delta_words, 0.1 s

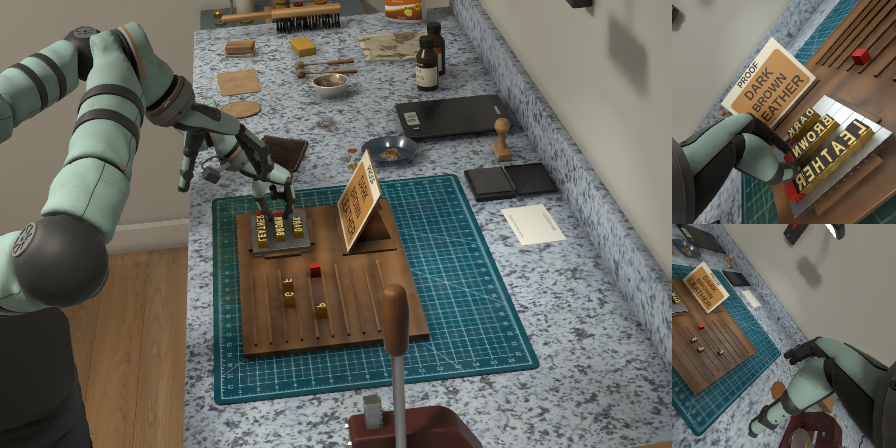R -182 626 1248, 0 100 0, 96 0 27, 81, tips 13 -10 103, 18 89 104, 3 90 105. L -157 910 1665, 4 100 2, -99 4 -11, 5, tips 13 -26 104, 13 -52 105, 5 -37 53. Base. Camera 952, -3 49 87, 100 6 0

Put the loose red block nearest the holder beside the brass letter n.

R right 0 tipaway 0 L down 1 tipaway 0 open 2t500502500i500498500m500500501 B500500500
